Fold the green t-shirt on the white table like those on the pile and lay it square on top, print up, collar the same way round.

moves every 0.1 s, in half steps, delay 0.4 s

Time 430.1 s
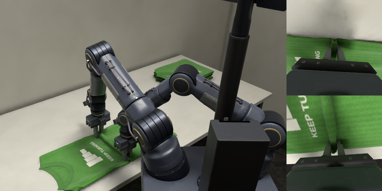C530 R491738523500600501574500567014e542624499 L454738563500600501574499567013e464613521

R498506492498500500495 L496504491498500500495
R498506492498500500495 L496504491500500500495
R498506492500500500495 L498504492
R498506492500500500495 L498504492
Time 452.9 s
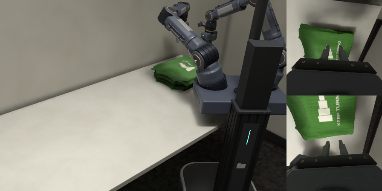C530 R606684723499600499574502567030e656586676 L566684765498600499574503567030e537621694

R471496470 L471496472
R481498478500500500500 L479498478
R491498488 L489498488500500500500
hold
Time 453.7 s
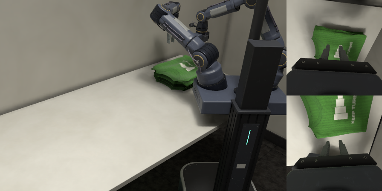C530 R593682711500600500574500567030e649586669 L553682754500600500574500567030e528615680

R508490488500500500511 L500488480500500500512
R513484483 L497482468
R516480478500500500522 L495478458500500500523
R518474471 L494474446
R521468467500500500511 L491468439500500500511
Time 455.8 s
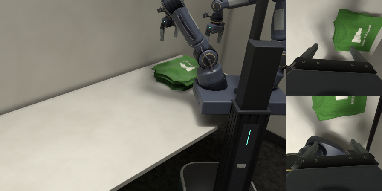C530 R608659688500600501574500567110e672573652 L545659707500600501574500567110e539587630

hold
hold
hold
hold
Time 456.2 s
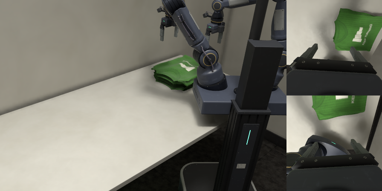C530 R608659687500600500574500567110e672573652 L545659707500600500574500567110e539586630

hold
hold
hold
hold
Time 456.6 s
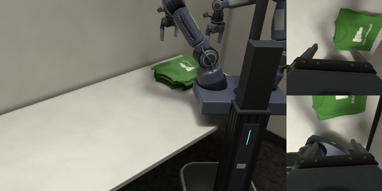C530 R608659687500600500574500567110e672573652 L545659707500600500574500567110e539586630

hold
hold
hold
hold
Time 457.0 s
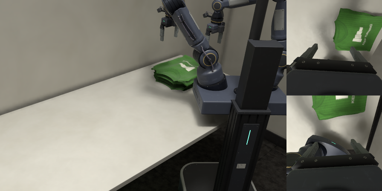C530 R608659687500600500574500567110e672573652 L545659707500600500574500567110e539586630

done
